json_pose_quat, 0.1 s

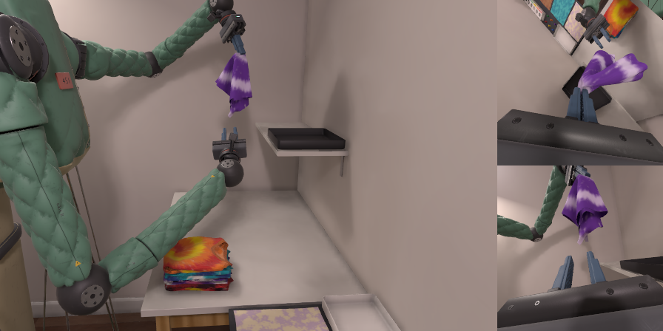R 613 197 1243, 12 88 47, 98 -19 10, 26. L 669 304 1515, 29 -45 -85, -31 79 -52, 2. Base. Camera 442 -1033 1472, 19 94 -27, 98 -19 2
{"right": {"position": [0.613, 0.197, 1.243], "rotation": [0.525, -0.370, -0.360, -0.676], "gripper": 0.026}, "left": {"position": [0.669, 0.304, 1.515], "rotation": [0.101, -0.194, 0.941, -0.257], "gripper": 0.002}, "base": [0.000, 0.000, 0.000]}

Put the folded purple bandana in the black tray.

{"right": {"position": [0.613, 0.207, 1.247], "rotation": [0.557, -0.349, -0.324, -0.681]}, "left": {"position": [0.671, 0.303, 1.518], "rotation": [0.094, -0.169, 0.946, -0.260], "gripper": 0.000}}
